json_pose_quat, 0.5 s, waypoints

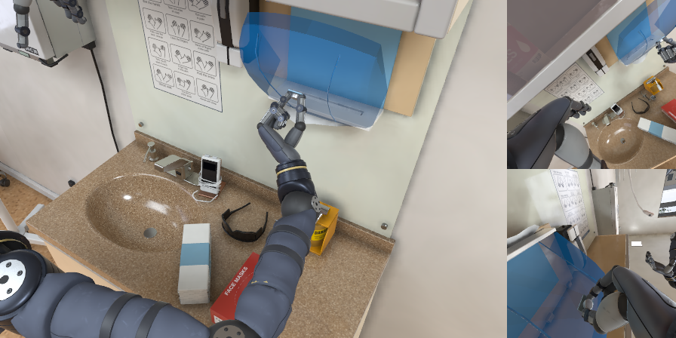R 603 -390 595, 73 0 68, 0 100 0, 5, tips 13 31 124, 16 57 125, 6 45 63, -10 43 56, -22 42 51. L 370 -31 744, 0 0 -100, -100 0 0, 96, tips 15 12 123, 21 -106 124, 4 -106 125, -13 -107 122, -28 -104 102. Camera -34 -695 1042, 63 39 -67, 53 -85 0
{"right": {"position": [0.603, -0.390, 0.595], "rotation": [0.917, 0.000, 0.399, 0.000], "gripper": 0.005, "thumb": [0.013, 0.031, 0.124], "index": [0.016, 0.057, 0.125], "middle": [0.006, 0.045, 0.063], "ring": [-0.010, 0.043, 0.056], "little": [-0.022, 0.042, 0.051]}, "left": {"position": [0.370, -0.031, 0.744], "rotation": [0.000, 0.707, -0.707, 0.001], "gripper": 0.096, "thumb": [0.015, 0.012, 0.123], "index": [0.021, -0.106, 0.124], "middle": [0.004, -0.106, 0.125], "ring": [-0.013, -0.107, 0.122], "little": [-0.028, -0.104, 0.102]}}

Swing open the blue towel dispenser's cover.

{"right": {"position": [0.569, -0.390, 0.499], "rotation": [0.975, -0.001, 0.221, 0.000], "gripper": 0.000, "thumb": [0.018, 0.060, 0.112], "index": [0.022, 0.028, 0.110], "ring": [-0.011, 0.043, 0.056]}, "left": {"position": [0.372, -0.031, 0.744]}}
